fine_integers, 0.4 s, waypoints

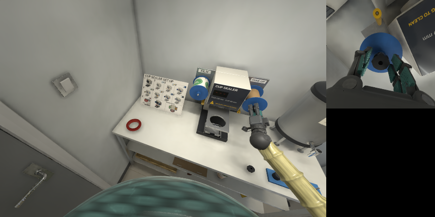R 687 -527 300, 95 -31 0, 21 63 75, 54. Base. Camera 130 5 841, 70 5 -72, 7 -100 0
68682,-52704,29952,8703,13233,4126,5368,0,0,0

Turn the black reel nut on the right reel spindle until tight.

68677,-52664,29935,3102,15492,-1903,3472,-1,-1,1
